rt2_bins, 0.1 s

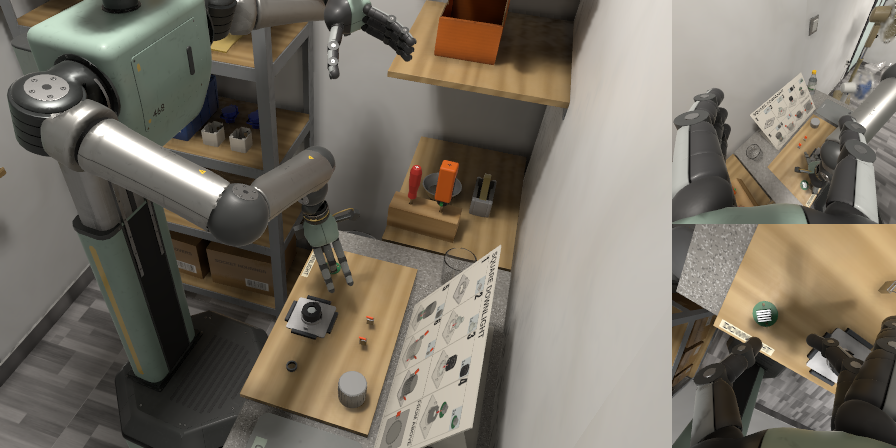R 434 78 96, 13 12 -98, 67 -74 0, 52, tips 0 -36 145, 23 102 129, 0 34 147, -23 102 129. L 494 132 601, 69 -60 -41, -70 -69 -16, 126, tips 0 76 145, 23 -74 147, 0 -74 147, -23 -74 147. Camera 799 -782 1085, -27 68 -69, 92 39 2

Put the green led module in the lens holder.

0 127 137 124 126 130 130 149 128 128 128 128 128 128 128 128 128 128 128 128 128 128 128 128 128 128 0 128 128 128 128 128 128 128 128 128 128 128 128
